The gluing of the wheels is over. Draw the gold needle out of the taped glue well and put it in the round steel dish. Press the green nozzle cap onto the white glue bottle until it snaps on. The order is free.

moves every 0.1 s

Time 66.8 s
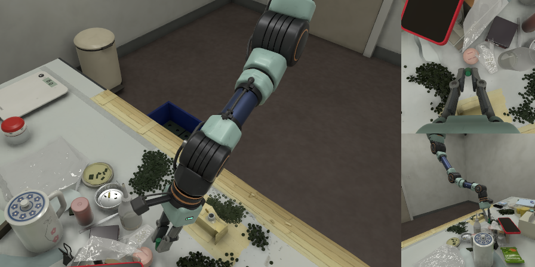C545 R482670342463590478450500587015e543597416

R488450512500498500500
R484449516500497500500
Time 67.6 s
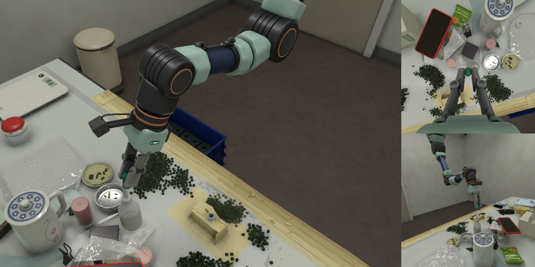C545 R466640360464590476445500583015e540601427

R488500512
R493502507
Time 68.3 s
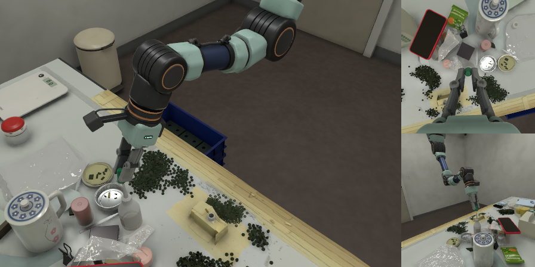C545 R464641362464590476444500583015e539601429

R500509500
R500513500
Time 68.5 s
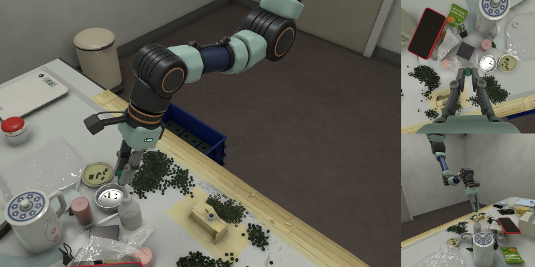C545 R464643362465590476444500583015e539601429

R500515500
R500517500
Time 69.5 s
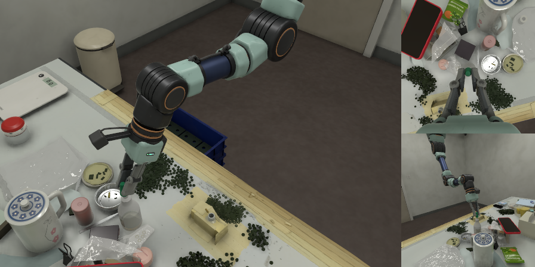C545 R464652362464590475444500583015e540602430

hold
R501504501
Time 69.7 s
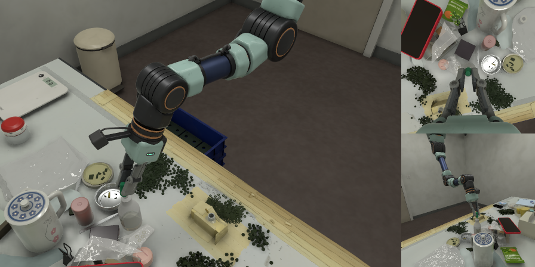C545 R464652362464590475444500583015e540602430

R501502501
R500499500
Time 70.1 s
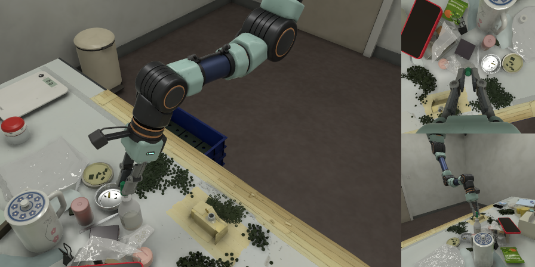C545 R464651362464590476444500583015e540602429

hold
R500498500
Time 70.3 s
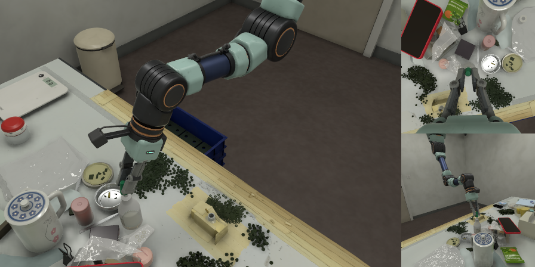C545 R464651362465590476444500583015e540602429

hold
hold
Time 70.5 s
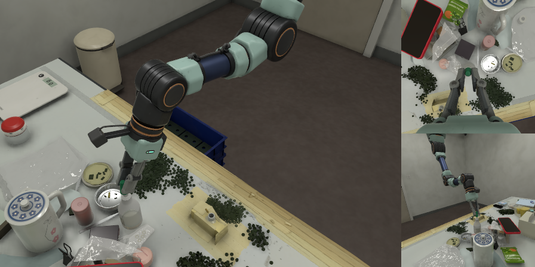C545 R464650362464590476444500583015e540602429

hold
R500501499
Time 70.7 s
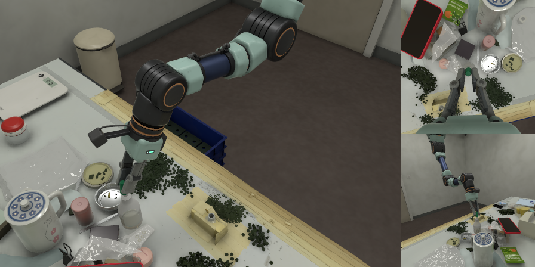C545 R464650362464590476444500583015e540602429

R500502500
R500503500
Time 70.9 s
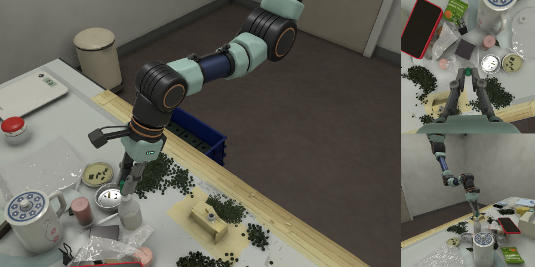C545 R464651362464590476444500583015e540602429

R500503500
hold
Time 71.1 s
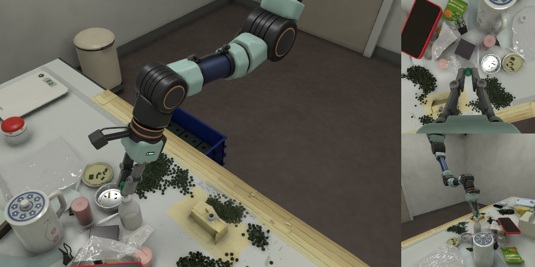C545 R464652362465590476444500583015e540602429

R500500500500500500518
R500500500
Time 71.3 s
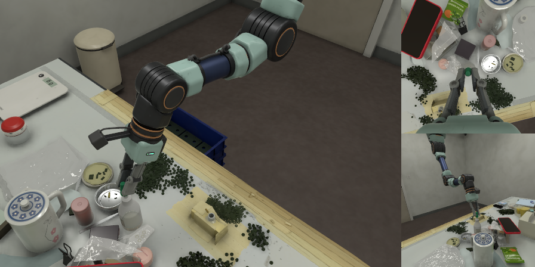C545 R464651362464590476444500583017e540602429

hold
hold
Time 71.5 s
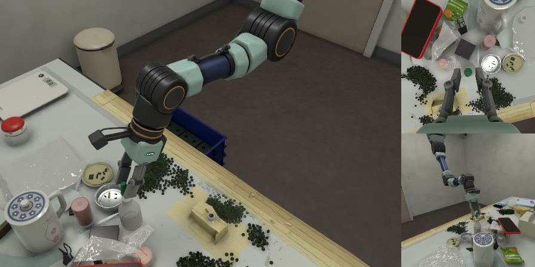C545 R464652362465590476444500583033e540602429

hold
hold
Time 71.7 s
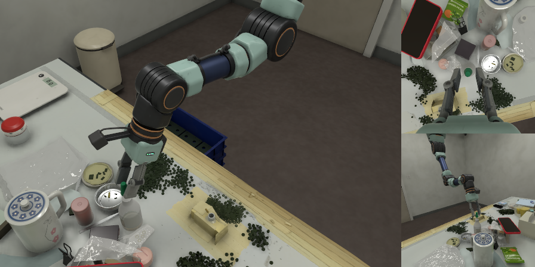C545 R464652362465590476444500583033e540602429

hold
hold
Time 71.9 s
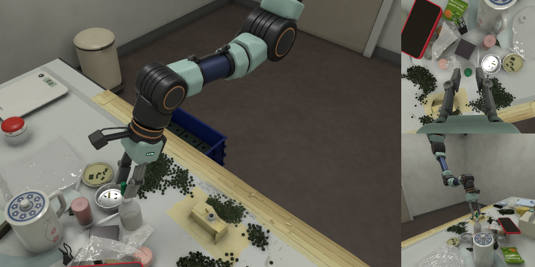C545 R464652362465590476444500583033e540602429

R508497505
R517494509500501499485
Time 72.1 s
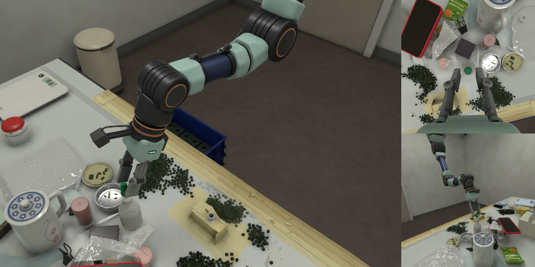C545 R465650363464590476444500583033e541602430

R527494510498504498500
R533496505497508497500
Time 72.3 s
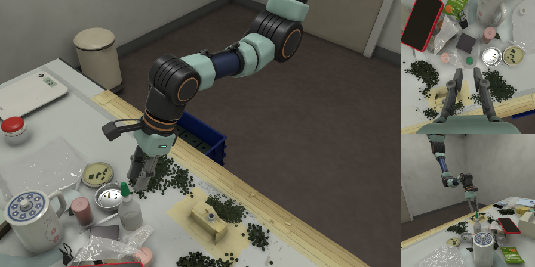C545 R471649365465590475447503585019e544605433

R538501501495511495500
R541504498494513494500
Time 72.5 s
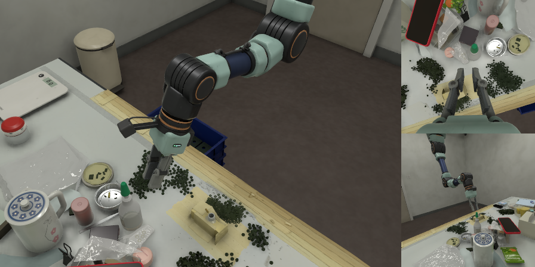C545 R479649365466591475455508589018e549607435

R542507497493515493500
R543508497493516492500
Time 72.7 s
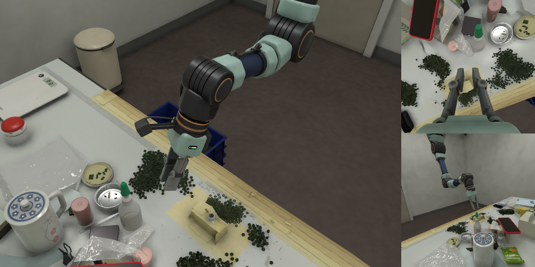C545 R488651365468591474465514593018e553608438

R541510498493515492500
R541512498493515493500
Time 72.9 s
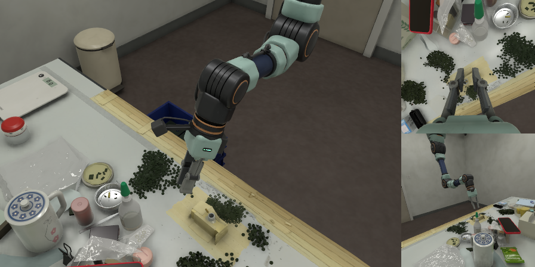C545 R497653364469591473476520595018e557610441

R537514499493513494500
R531515500494511494500
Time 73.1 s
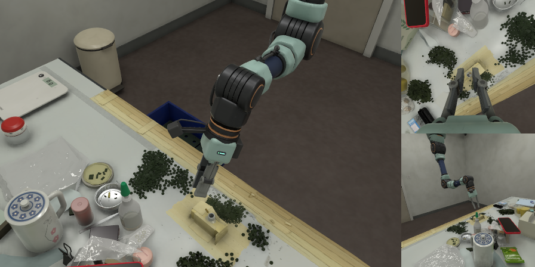C545 R504656364470591471486526596018e561611444

R522516502496508495500
R514515501497505497500
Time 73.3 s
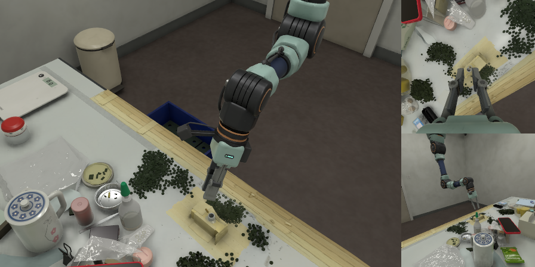C545 R508659364472591471492528596018e563611447

R507511501499502499500
R503507501
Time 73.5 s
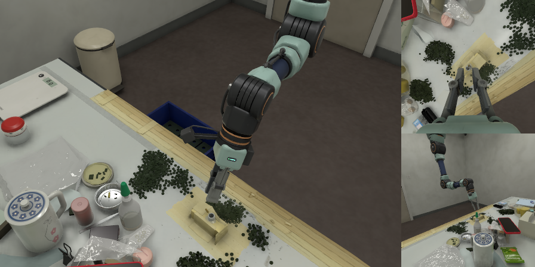C545 R509661365472591471493529596018e564611448

hold
hold
hold
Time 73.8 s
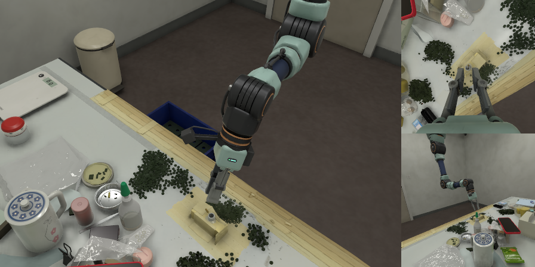C545 R509661365472591471493529596018e564612448

R497506498
R495513496
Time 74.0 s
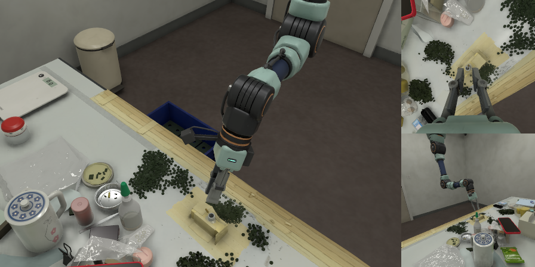C545 R509662364472591471493529596018e564611448

R495516495
R495515495
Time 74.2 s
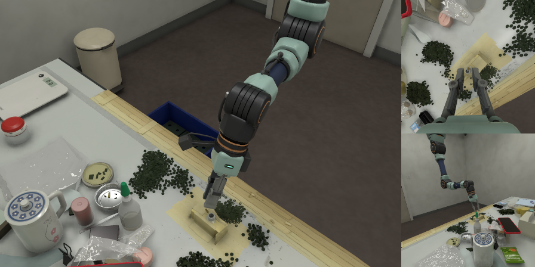C545 R508666363472591471493529596018e563611446

R496514496
R497510498
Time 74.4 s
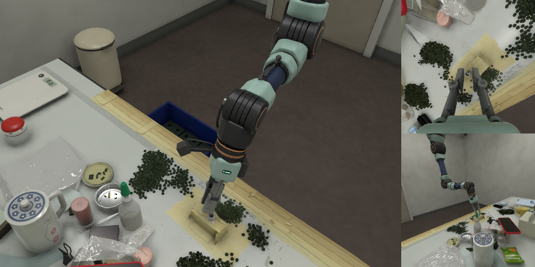C545 R507669362472591471493529596018e562611445

R498506499
R499503499
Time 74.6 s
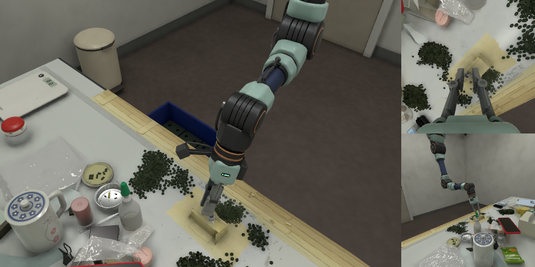C545 R506670362472591471493529596018e562611445

hold
hold
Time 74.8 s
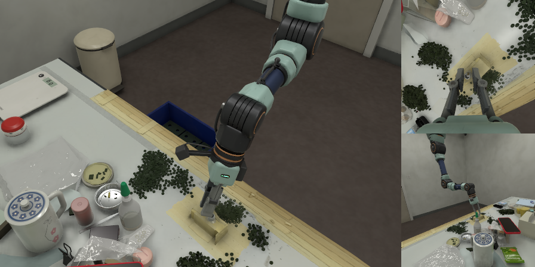C545 R506671362472591471493529596018e562611445

R500500500500500500488
hold
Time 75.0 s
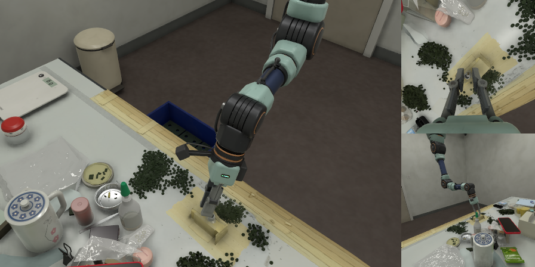C545 R506671362472591471493529596016e562611445

hold
hold
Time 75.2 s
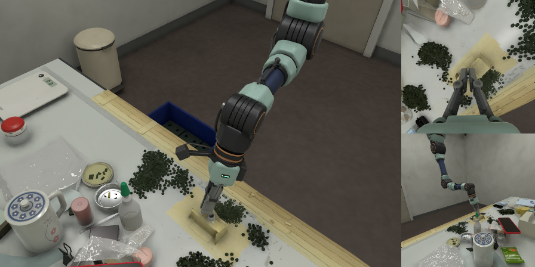C545 R506671362472591471493529596004e562611445

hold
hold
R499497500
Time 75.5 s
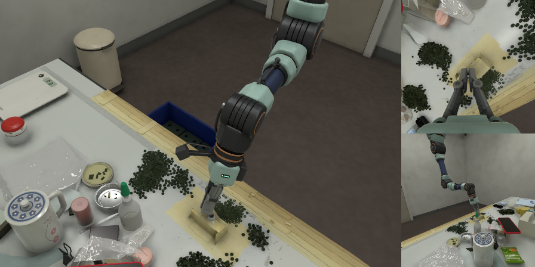C545 R506671362472591471493529596004e562611445

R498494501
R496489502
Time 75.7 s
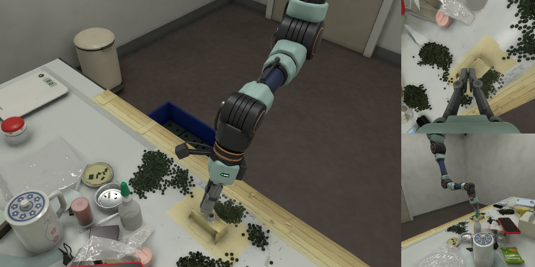C545 R506669362472591471493529596004e562611445

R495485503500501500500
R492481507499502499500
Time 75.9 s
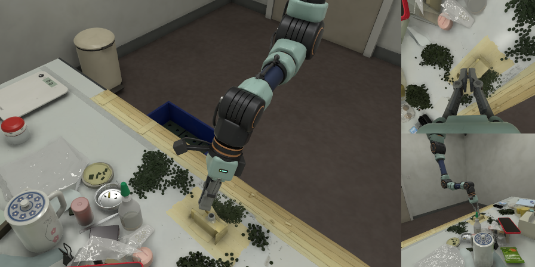C545 R505666363472591471494529596005e562611445

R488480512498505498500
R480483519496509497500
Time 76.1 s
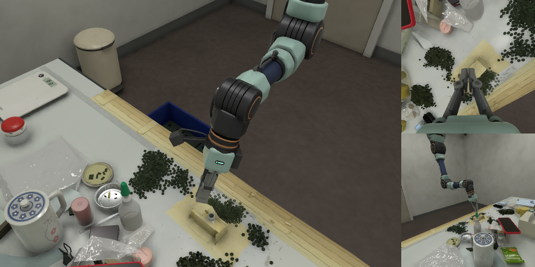C545 R503662365472591470497530595002e562611446

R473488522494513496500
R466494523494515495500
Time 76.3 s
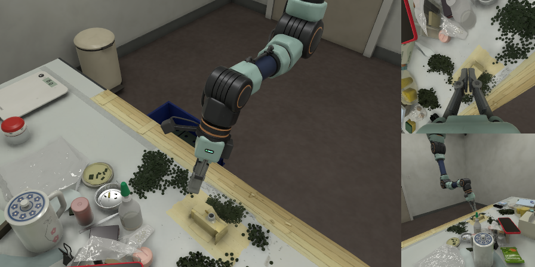C545 R498659369472591469506534594002e561611447

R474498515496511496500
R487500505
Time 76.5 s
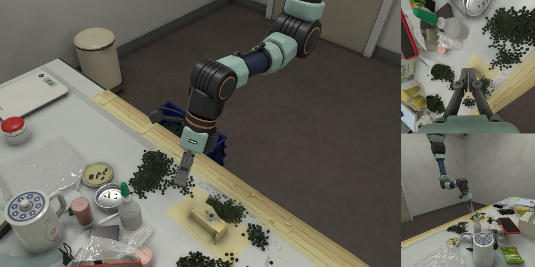C545 R491659373472591468516537591002e560611447

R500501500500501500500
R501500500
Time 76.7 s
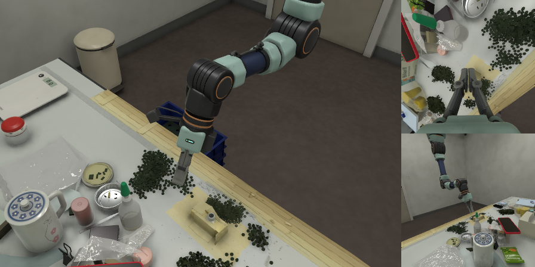C545 R491659373472591468516537591002e559611447

hold
R502500499500499500517
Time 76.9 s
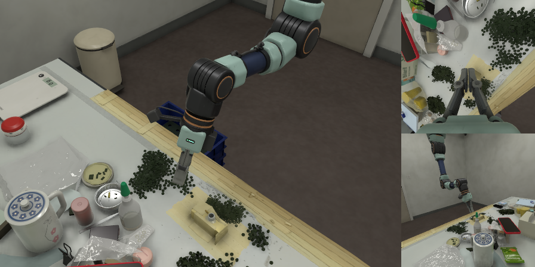C545 R491659373472591468516537591002e560611447

R509501496501495501500
R516501493502491502500
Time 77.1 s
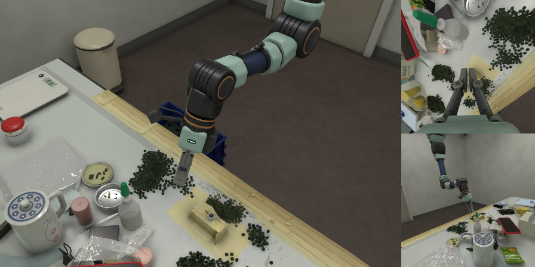C545 R492659373473591468514537592008e560611448

R523502490503487502500
R525502489503485503500
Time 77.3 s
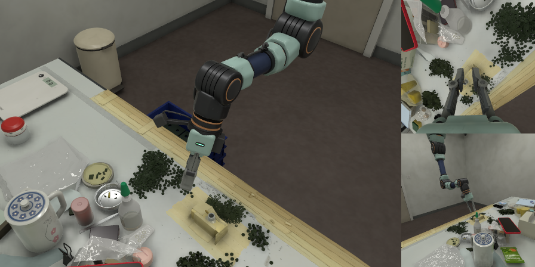C545 R497659371474591467505535593018e561611448

R526503488503485503500
R523504488503486503500
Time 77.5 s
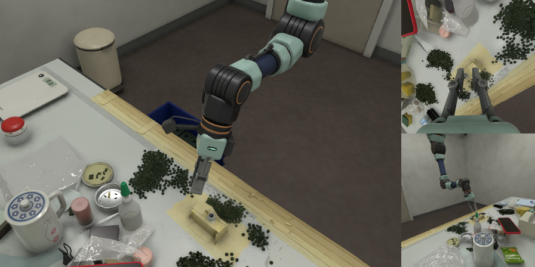C545 R502660368475591467494533594019e563611449

R519505489503489502500
R513506492502493501500
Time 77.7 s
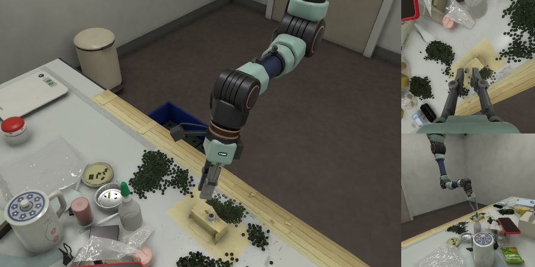C545 R506661366476591467486531594019e563612448

R507505495500496500500
R503503497
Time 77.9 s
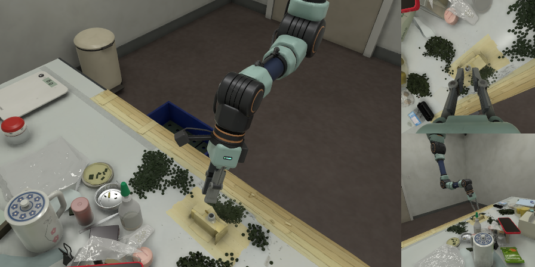C545 R508662365477591466483530594019e563612448

hold
hold
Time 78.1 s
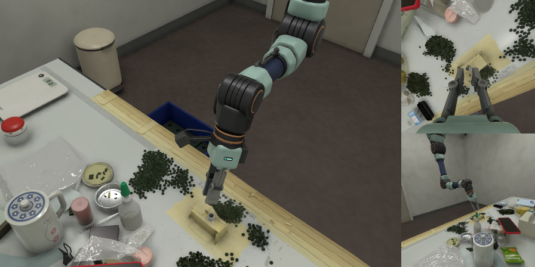C545 R508662365477591466482531594019e563612448

hold
R498506498501498500500
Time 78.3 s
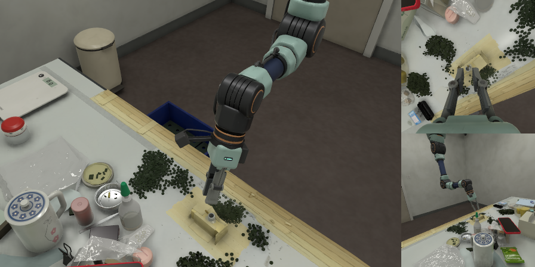C545 R508662365477591466482530594019e563612448

R497512495501497501500
R496515493501497501500
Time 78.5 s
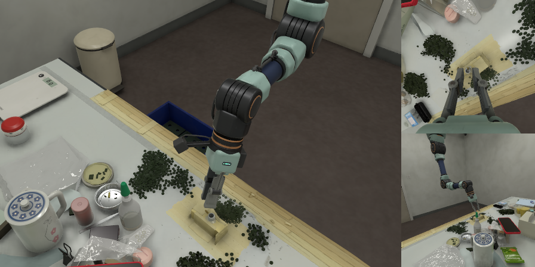C545 R507665363478591466479529593019e563611447

R497515494501497501500
R497512496500498501500
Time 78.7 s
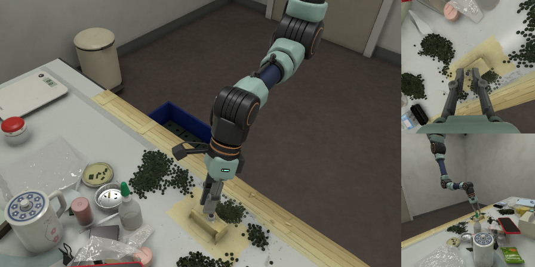C545 R507669362478592467477529593019e562611445

R497508497
R498505498
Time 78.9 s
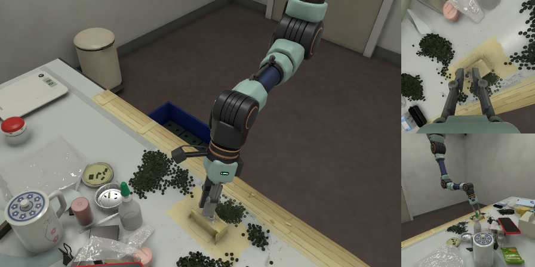C545 R506670362478591466477529593019e561611445

R499503498
hold
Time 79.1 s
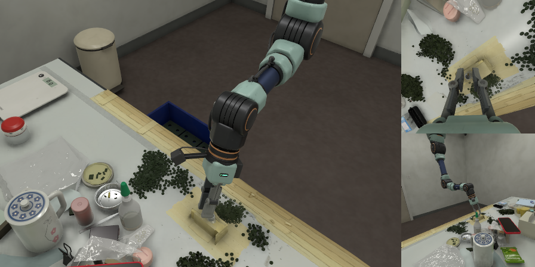C545 R506671361477591466477529593019e561611445

hold
R500500500500500500488
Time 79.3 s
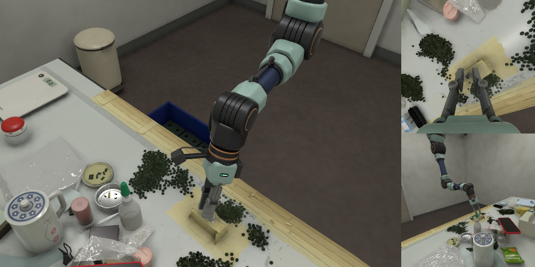C545 R506671361477591466477529593019e561611445

hold
hold
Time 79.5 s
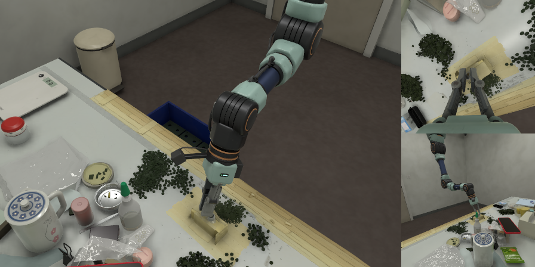C545 R506671361477591466477529593004e561611445

hold
hold
